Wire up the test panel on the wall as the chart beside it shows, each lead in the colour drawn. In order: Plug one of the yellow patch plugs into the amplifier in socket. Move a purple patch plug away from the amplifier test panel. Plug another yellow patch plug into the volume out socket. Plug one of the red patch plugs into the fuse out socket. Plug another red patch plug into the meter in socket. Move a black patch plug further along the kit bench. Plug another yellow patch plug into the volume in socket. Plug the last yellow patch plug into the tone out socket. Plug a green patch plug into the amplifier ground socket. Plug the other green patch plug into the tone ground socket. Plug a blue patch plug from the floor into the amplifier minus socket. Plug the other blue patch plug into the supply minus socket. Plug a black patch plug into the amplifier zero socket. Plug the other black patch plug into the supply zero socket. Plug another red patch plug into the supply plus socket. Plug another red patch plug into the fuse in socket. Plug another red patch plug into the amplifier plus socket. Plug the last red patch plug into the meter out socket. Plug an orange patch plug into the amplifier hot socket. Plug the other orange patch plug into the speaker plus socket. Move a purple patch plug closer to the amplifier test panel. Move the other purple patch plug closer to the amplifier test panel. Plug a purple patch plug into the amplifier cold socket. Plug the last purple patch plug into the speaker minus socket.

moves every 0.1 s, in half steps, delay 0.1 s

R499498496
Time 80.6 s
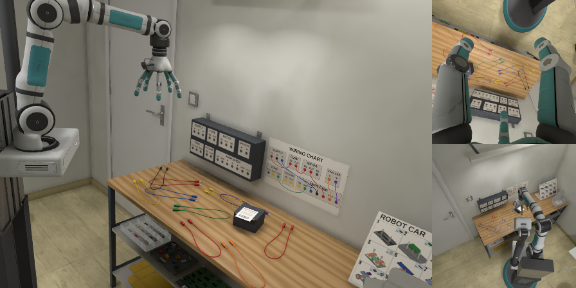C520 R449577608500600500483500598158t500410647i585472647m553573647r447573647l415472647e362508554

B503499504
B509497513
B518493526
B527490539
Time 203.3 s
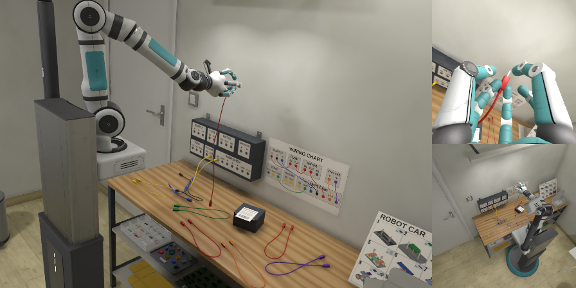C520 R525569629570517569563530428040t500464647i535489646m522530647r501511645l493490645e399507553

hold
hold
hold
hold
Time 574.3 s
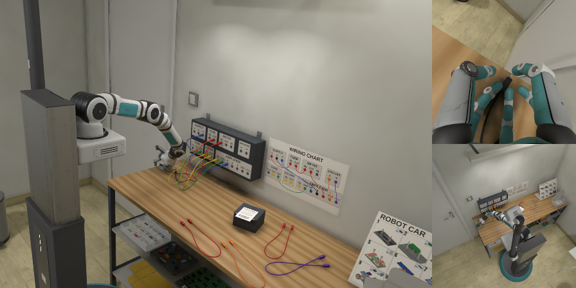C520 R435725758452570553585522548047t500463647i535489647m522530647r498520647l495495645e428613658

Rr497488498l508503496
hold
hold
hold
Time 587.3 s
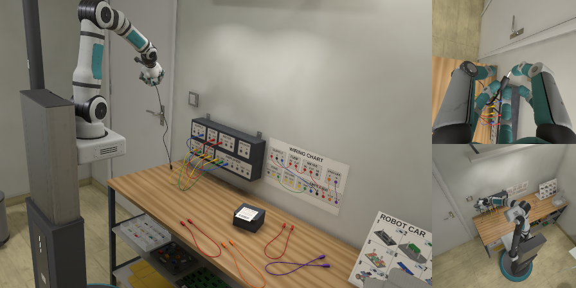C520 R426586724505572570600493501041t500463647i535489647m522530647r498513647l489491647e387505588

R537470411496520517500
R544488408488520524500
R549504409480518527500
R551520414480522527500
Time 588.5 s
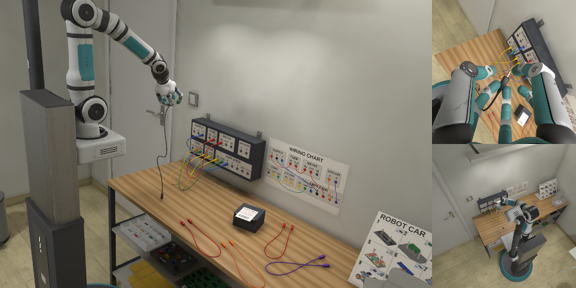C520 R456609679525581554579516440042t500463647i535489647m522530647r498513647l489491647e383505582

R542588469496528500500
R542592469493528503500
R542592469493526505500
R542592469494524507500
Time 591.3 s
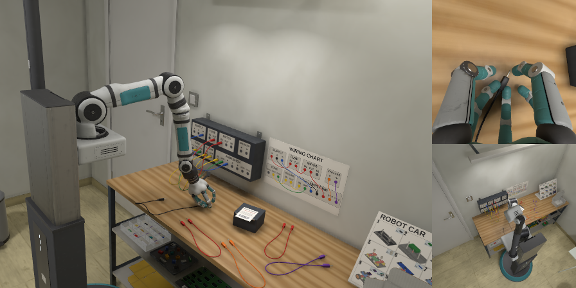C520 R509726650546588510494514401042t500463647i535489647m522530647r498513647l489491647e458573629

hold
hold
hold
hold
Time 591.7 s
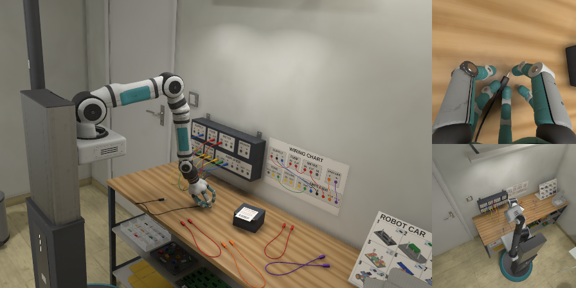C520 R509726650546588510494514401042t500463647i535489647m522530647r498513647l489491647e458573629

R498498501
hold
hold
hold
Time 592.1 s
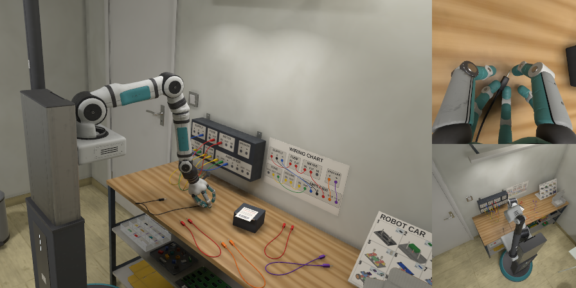C520 R509726650546588510494514401042t500463647i535489647m522530647r498513647l489491647e458573629

Rt500508500i492502500m495493500r494509500l490497500
hold
Rr494509500l490496500
Rr494509499l490496499
Rr493509499l490496499
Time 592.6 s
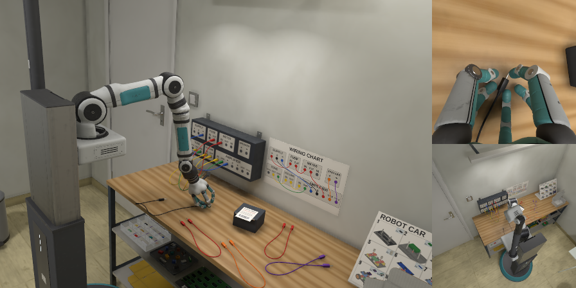C520 R509726650546588510494514401037t500471647i528491647m517523647r492521646l481488646e458572629

Rr493508499l489497499
Rr491510500l484496502
Rr488513503l483496504
Rr488513505l487498505
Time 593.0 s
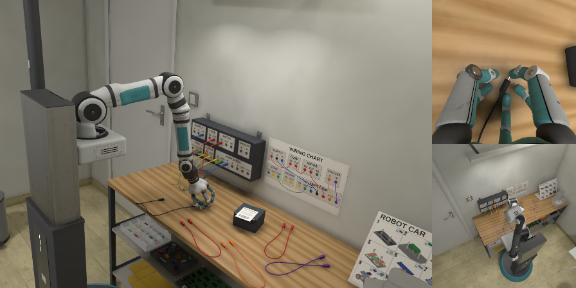C520 R509726650546588510494515401044t500471647i527491647m517523647r486529644l472485644e458572629

Rr494505505l496501504
hold
Rr503496503l504501503
Rr505493502l506502502
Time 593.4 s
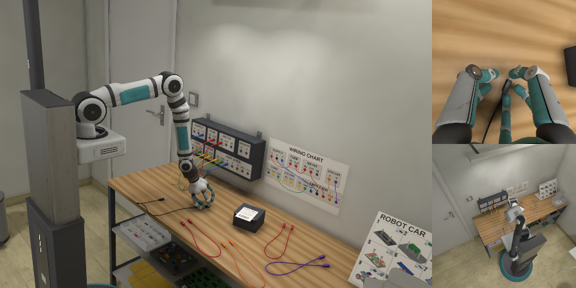C520 R509725650546588510494514401043t500471647i527491647m517523647r487529646l473485646e457572629

Rr505491501l507504502
R501506497r502494502l503504502
Rr496499502l496503503
Rr491506502l488501503
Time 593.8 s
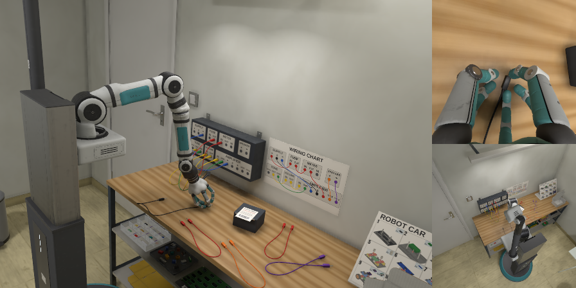C520 R509726650546588510494514401037t500471647i527491647m517523647r492521647l481487647e458572629

hold
R499496496
R494480496
R487466494502500495500r499505500l495497499
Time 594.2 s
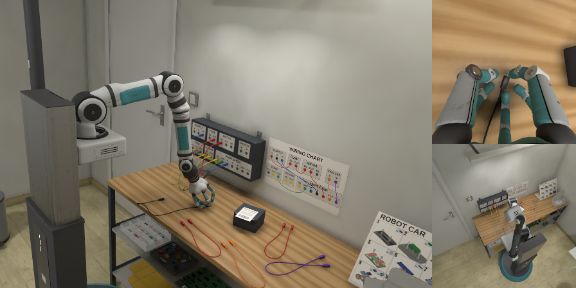C520 R508724650546588510494514401042t500471647i527491647m517523647r485526648l472488649e457570629

R478454491503496486500r501502499l499498498
R463454488506494481500r500499498l501501498
R452460486507492474500r497498499l500503499
R447466484508490469500r497498499
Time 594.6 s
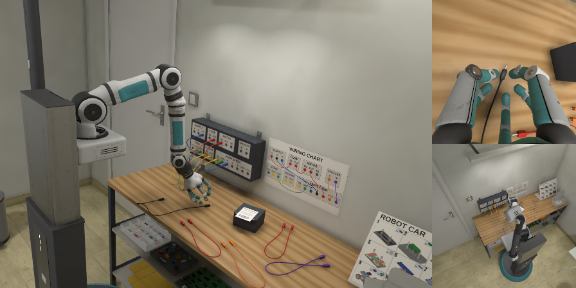C520 R501714648557580516501519402042t500471647i527491647m517523647r485526647l472488647e454563630

R447470484508490469500l499502499
R452472486509492473500r499499500
R462478489507494478500l499501500
R475488490503496486500
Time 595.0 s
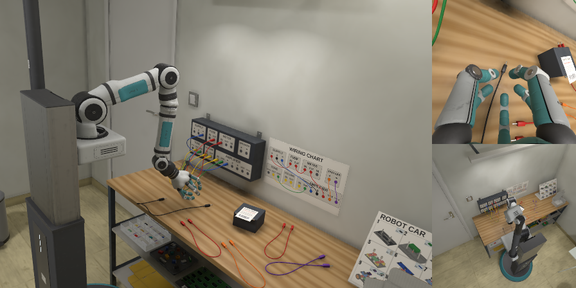C520 R492708645571566524511524403043t500471647i527491647m517523647r482525647l471490646e452565634

hold
R499498496
hold
hold
R513508501500498500500
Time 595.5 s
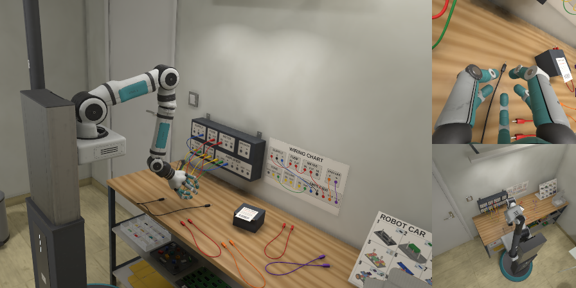C520 R490707645572565525512524404042t500471647i527491647m517523647r482525647l471490647e452565634

R527516505500496500500
R541526506500494500500
R552532508502494499500
R557534509500494500500
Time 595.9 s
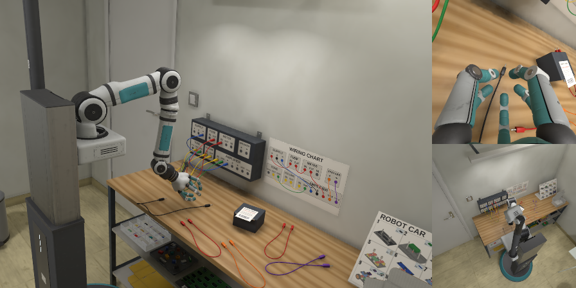C520 R498712647571564527516524404042t500471647i527491647m517523647r482525647l471490647e456571631

R555534509500494500500
R543532507500494500500
R532528505500496500500
R520524503
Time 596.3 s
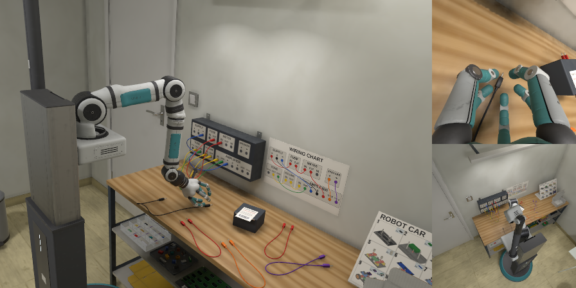C520 R509720649570564530520523405042t500471647i527491647m517523647r482525647l471490647e461579627

R509522501502498499500
R502516499
R500510500500500500500
Rr497501501l497501501
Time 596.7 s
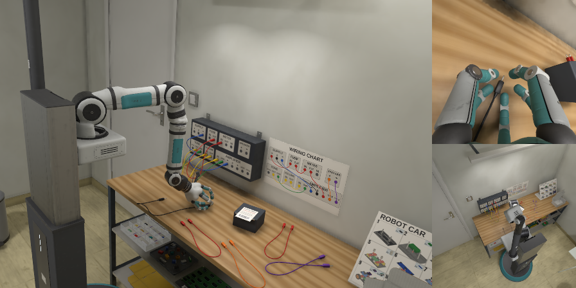C520 R511724649570564531521524405041t500471647i527491647m517523647r485524646l473490646e461582627

Rr493502502l494503502
Rr489503502l490503502
Rr486503502l487504503
Rt500492500i508498500m505507500r497492502l503507502
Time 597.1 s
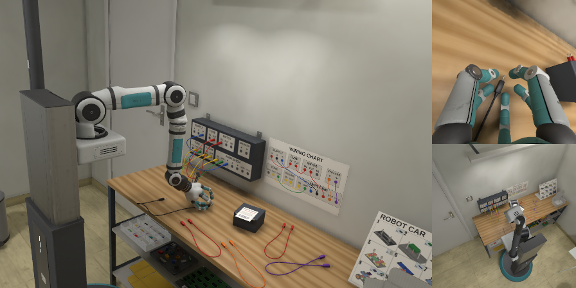C520 R511724650570565531521524405042t500471647i527491647m517523647r484525646l473490646e461582627

Rr502488501l510507501
hold
Rr500496501l503502501
Rr495499502l498504502
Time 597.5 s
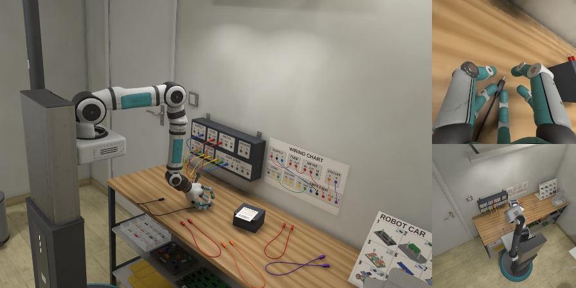C520 R511725650570565531520524405046t500464647i534489647m521529647r488517648l481493648e461583627

Rr496498502l498504502
Rr497498502l499504502
hold
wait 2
Rr511484491l518506491
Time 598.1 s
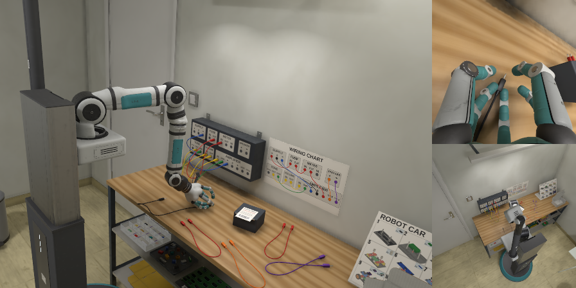C520 R511724650570564531521524405047t500463647i535489647m522530647r488517650l481493650e461583627

Rr512483490l520507490
Rr510484491l517507491
Rr500489496l506510495
hold
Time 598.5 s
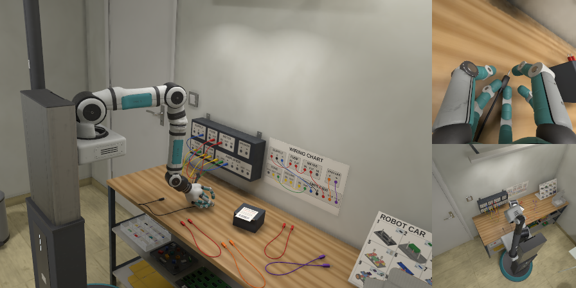C520 R511725650570564531521524405041t500463647i535489647m522530647r500512646l493490646e461583627

hold
R499498498
hold
hold
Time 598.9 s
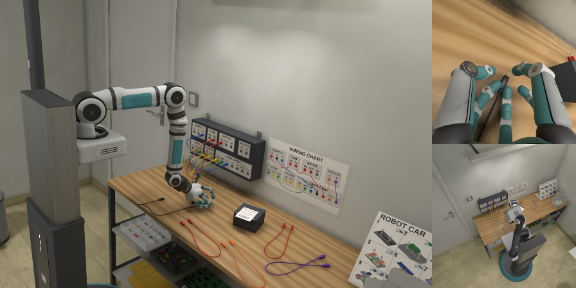C520 R511725650570564531521524405041t500463647i535489647m522530647r499513646l491491646e461583627

R499484498
R499470498
R499454498
R500444500
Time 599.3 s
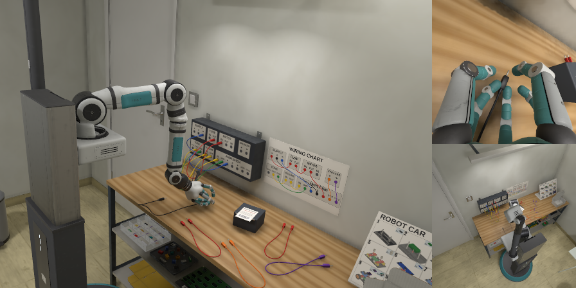C520 R511719650570564531521524405041t500463647i535489647m522530647r499513646l491491646e461577626

R500440500
R499446498
R499460498
R499474498
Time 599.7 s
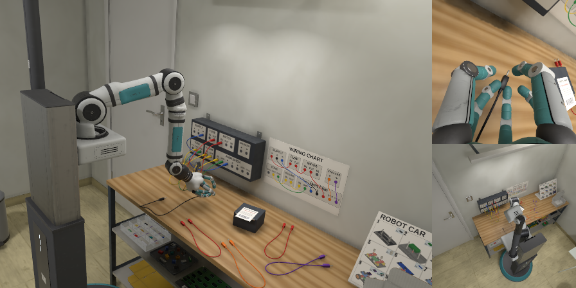C520 R511708650570564531521524405041t500463647i535489647m522530647r499513646l491491646e458566625

R499486498
R499494498
hold
hold
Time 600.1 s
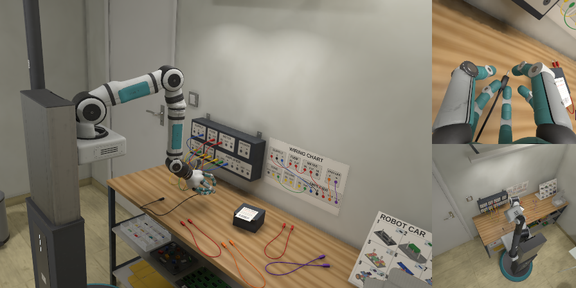C520 R511706650570564531521524405041t500463647i535489647m522530647r499513646l491491646e458565625

R500480504500498500500
R503460514501494502500
R506440528501486504500
R510428543502478506500
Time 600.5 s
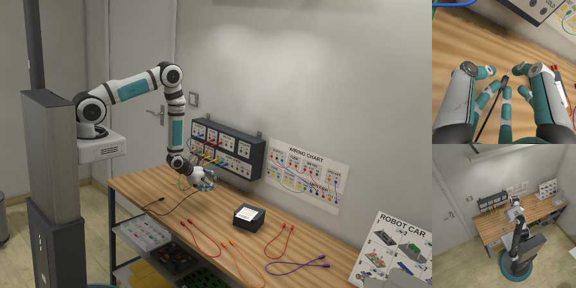C520 R511698653567565535525524406041t500463647i535489647m522530647r499513646l491491646e455557623

R516428558500470506500
R521440567496468506500
R529462566493472505500
R539482562494480502500
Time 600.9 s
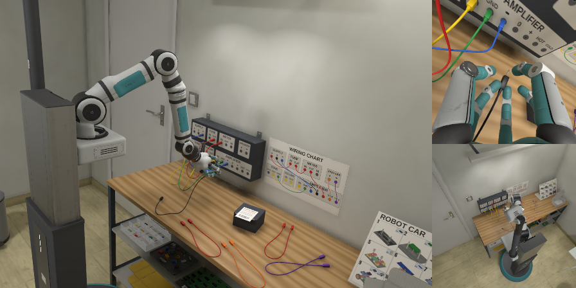C520 R516686668556569547544523413041t500463647i535489647m522530647r499513646l491491646e451547621

R545498556498488501500
R546506549
R543508541500500500500
R537506535
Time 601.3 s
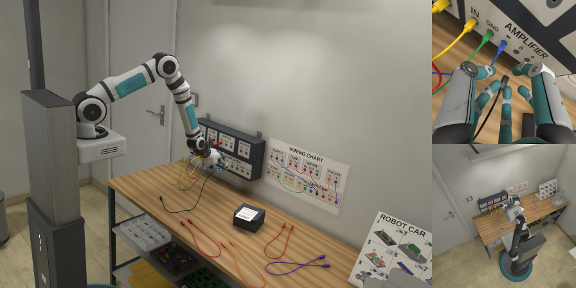C520 R526687680553570549549522415041t500463647i535489647m522530647r499513646l491491646e452553624

R527504526
R516502515
R508498505
hold
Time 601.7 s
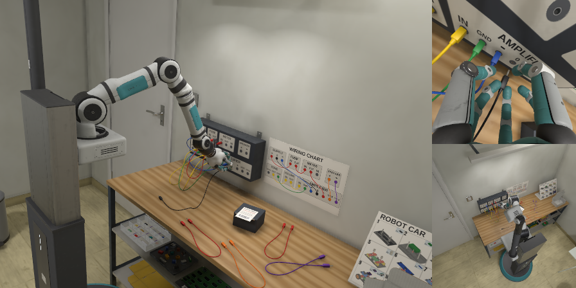C520 R530688684553570549548522415041t500463647i535489647m522530647r499513646l491491646e453556626

R499498498
hold
Rt500488500i490503500
hold
hold
